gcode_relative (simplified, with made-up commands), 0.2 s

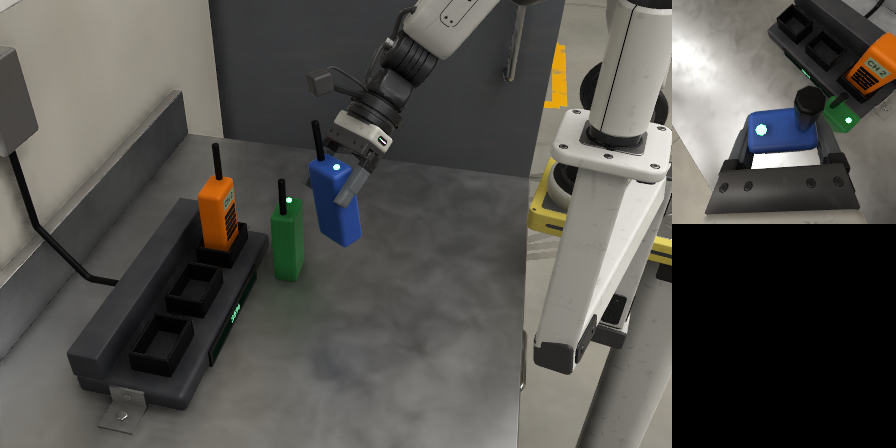R 417 226 182, 27 68 -68, 90 -42 -6, 54. Camera 111 872 674, 33 -72 -61, -91 -42 0

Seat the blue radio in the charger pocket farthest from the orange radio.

G91 G1 X20.1 Y44.8 Z12.3 A-1.9 B0.3 C-9.5 S43.5
